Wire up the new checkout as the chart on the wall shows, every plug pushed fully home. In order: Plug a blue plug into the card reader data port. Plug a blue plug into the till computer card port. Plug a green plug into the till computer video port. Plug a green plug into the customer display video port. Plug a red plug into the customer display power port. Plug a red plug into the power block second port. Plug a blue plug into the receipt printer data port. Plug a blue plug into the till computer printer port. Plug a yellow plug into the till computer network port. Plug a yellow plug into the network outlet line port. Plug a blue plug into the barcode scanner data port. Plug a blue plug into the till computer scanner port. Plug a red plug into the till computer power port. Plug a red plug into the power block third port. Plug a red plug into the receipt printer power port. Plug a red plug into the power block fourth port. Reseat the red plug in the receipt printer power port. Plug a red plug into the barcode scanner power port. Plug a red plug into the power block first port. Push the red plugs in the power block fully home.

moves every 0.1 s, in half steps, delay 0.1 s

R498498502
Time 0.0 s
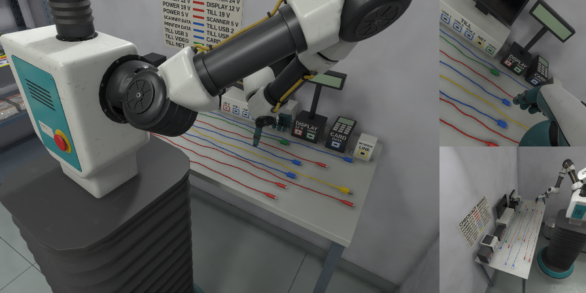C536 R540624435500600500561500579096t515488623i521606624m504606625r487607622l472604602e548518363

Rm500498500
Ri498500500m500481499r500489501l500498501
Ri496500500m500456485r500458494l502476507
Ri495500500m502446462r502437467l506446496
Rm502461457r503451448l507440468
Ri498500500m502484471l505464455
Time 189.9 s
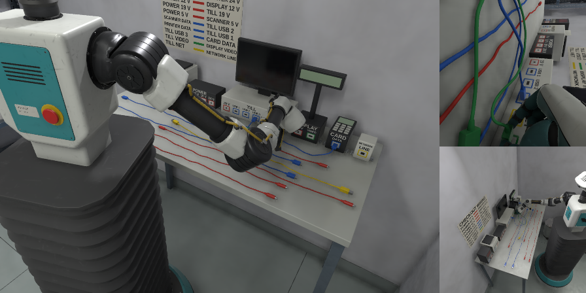C536 R563667512540566564415500553007t515531624i515563625m507545563r490543557l478542551e522616405

R500482498
R500484498
R498492500
hold
hold
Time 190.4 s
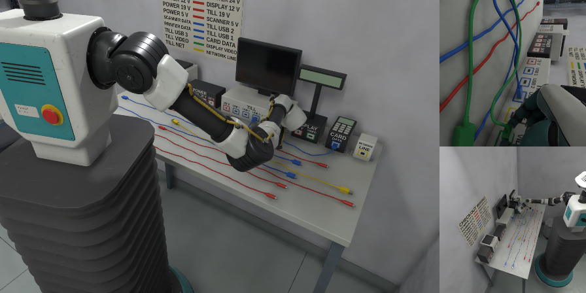C536 R563665512540566564415500553007t515531624i515563625m507545563r490543557l478542551e523615405

hold
R500496502
R502494502
R501494504
R501496504
R501500504
R501500504t501507498i501492498
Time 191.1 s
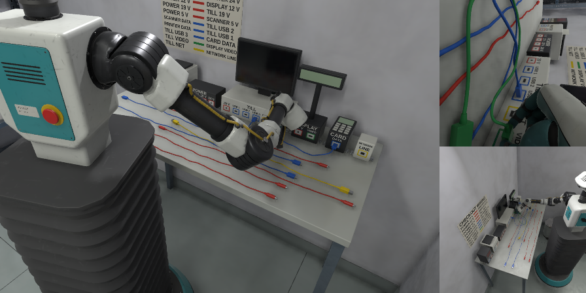C536 R564665513540566564415500553007t515531624i515563625m507545563r490543557l478542551e522615407

Rt500508498i501490498r500500499
Rt500510497i501488497
R501498504t500512497i502487496
Rt500513496i502485495m500500499
Rt501515495i503484494
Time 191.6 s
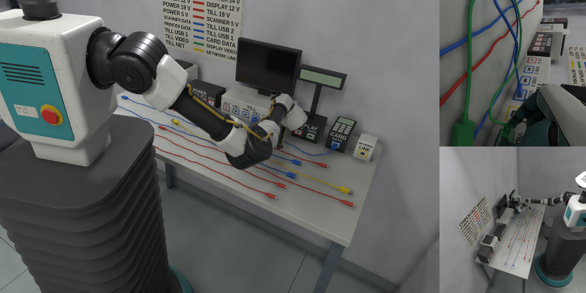C536 R564665513540566564415500553007t516532624i515563625m507545563r490543556l478542551e522615407

Rt500515495
R499496504
R498496500i502484495
R496498497
R495498495
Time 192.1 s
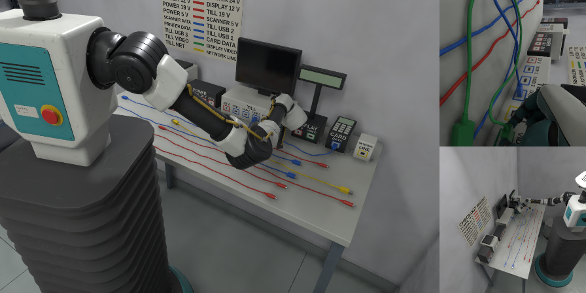C536 R564665513540566564415500553006t516532624i516562625m507545562r490543556l478542551e522615407

R493496495t500510497i502489497
R491496492t500505499i501493498
R493496493m500500501
R495496495
Rt500507498
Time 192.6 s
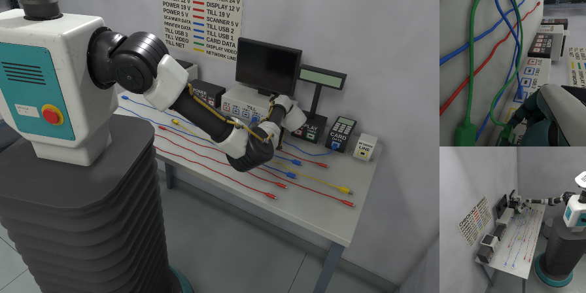C536 R563665512540566564415500553008t515531624i515563625m507545562r490543556l478542551e523615404

hold
hold
hold
hold
R498494498
hold
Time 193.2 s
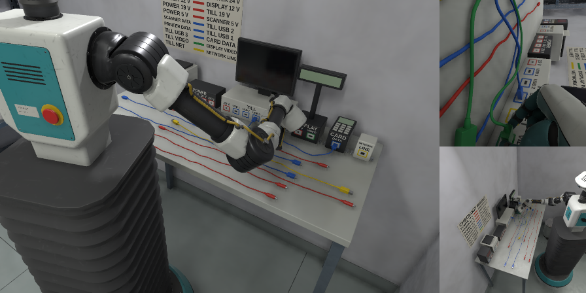C536 R563665512540566564415500553008t515531624i515563625m507545563r490543556l478542551e523615404

hold
hold
R499498506500502500500
R500496510500502498500
R500496510
R499496508
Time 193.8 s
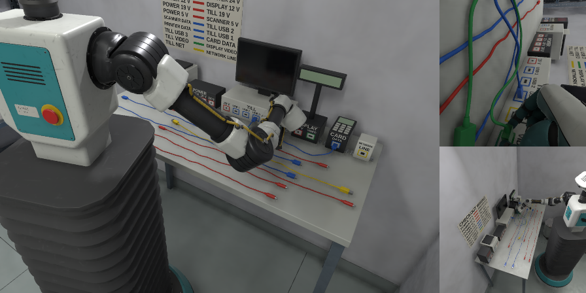C536 R564665513541565564416500554008t515531624i515563625m507545563r490543556l478542551e522616405

R499498506
R499498504t500508498
R501498504t500510498i501491498
Rt500511497i501490497
Rt500513496i502488496
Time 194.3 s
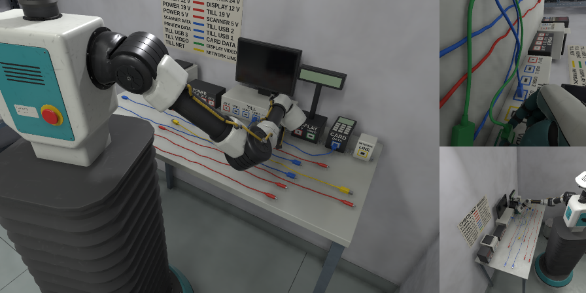C536 R564665513541566564416500554007t516531624i515562625m507545563r490543556l478542551e522616407

R499496504t500514495i502486495
Rt500516495i502485495
R498496502
R498496500
R496496497m500501500
R495498495
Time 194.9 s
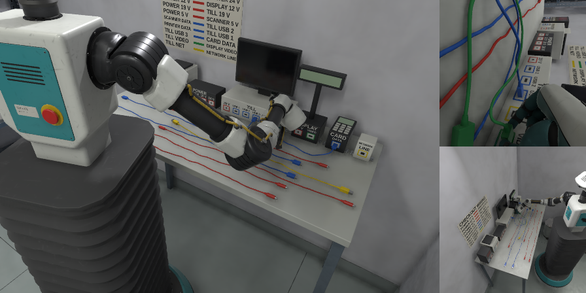C536 R564665513541565564416500554007t516532624i515562625m507545563r490543556l478542551e522616406

R493498493t500513496i502487496
R491496492t500507498i501492498
R493494493t500506499i501494499
R495496495i501493498
Rm500499500
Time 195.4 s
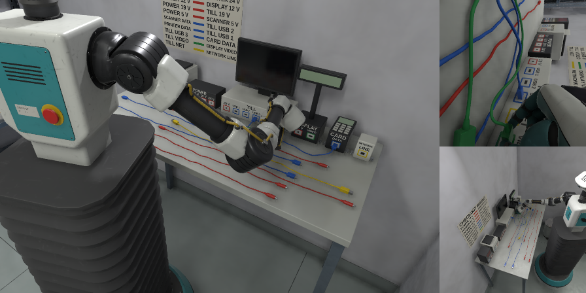C536 R563665512541565564416500554008t515531624i515563625m507545563r490543556l478542551e522616404

hold
hold
R498502502500502500500
R498506502500504500500
R498504502500504500500
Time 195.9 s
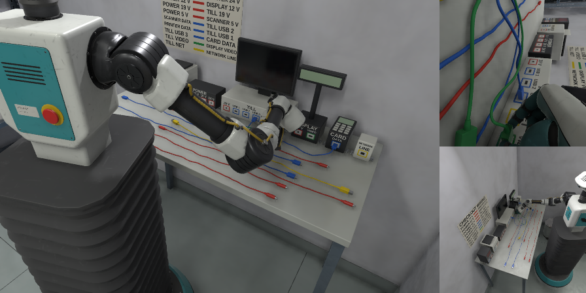C536 R563666512541565563416500554008t515531624i515562625m507545563r490543556l478542551e522616404

hold
hold
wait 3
R498490500
R498484500498502500500
hold
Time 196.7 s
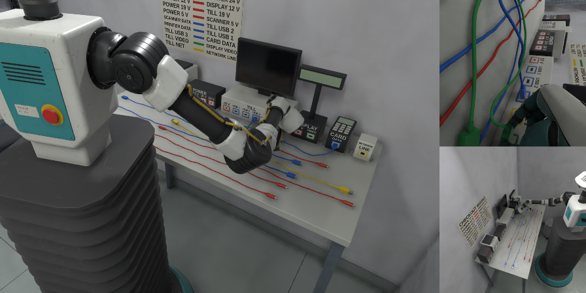C536 R563666512542565563417500556008t515531624i515562625m507545563r490543556l478542551e522616404

hold
Rt502507498i501494499m500500501
hold
hold
hold
